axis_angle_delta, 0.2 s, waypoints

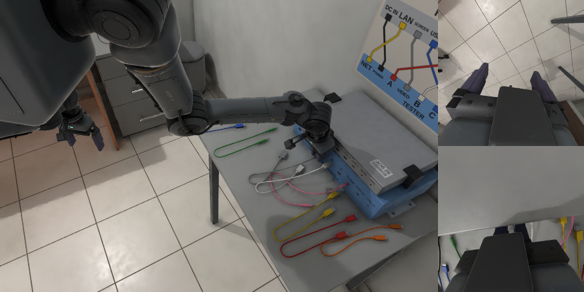R 318 -650 833, 19 -26 -95, -80 -60 0, 19. L 221 119 820, 0 0 -100, 0 -100 0, 94. Base. Camera -342 -443 1604, 63 12 -77, 19 -98 1

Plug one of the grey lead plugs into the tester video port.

right position: -0.2 0.3 -0.1; rotation: 0.70 0.72 0.05 0.2; gripper: 2.9
left position: -0.1 0.1 0.1
base: 0.0 0.0 0.0
